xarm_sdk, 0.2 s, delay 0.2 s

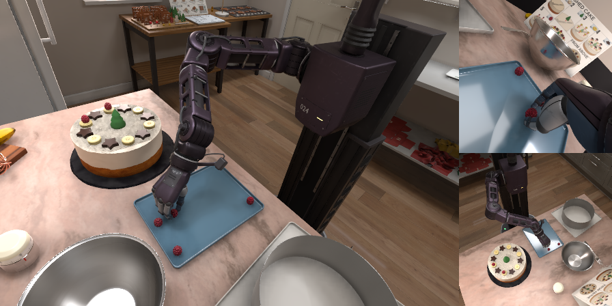R 584 31 20, 3 2 -100, 90 43 3, 8, tips 13 24 105, 13 53 106, 6 36 63, -8 33 55, -18 33 50. Base. Camera 705 366 527, -47 -59 -66, -83 54 11
arm.set_servo_cartesian([583.6, 31.4, 20.0, 178.1, -0.4, 115.3])
arm.set_gripper_position(87)
arm.move_thumb(12.6, 23.8, 104.8)
arm.move_index(12.8, 52.9, 105.7)
arm.move_middle(5.6, 36.4, 62.5)
arm.move_ring(-8.1, 33.3, 54.9)
arm.move_little(-18.0, 32.7, 49.7)
base.move(0.0, 0.0, 0.0)

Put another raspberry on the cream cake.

arm.set_servo_cartesian([583.6, 31.3, 20.0, 178.1, -0.4, 115.3])
arm.set_gripper_position(73)
arm.move_thumb(12.6, 24.3, 103.6)
arm.move_index(12.9, 51.4, 104.6)
arm.move_middle(5.6, 36.5, 60.4)
arm.move_ring(-8.1, 34.4, 53.9)
arm.move_little(-17.6, 32.7, 49.0)
base.move(-0.1, 0.0, 0.0)
